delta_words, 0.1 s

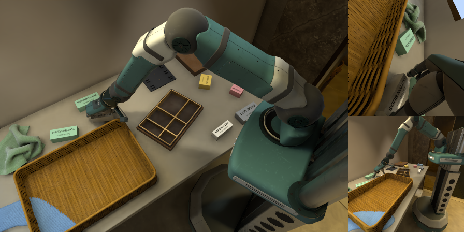R -298 843 562, -6 93 36, -99 0 -17, 69, tips 15 -12 123, 15 102 125, 6 43 74. Base. Camera 1704, 0 84 55, 100 0 0

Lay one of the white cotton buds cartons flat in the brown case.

R down 6 tipaway 0t500500500i500504498m500500500 B500500500
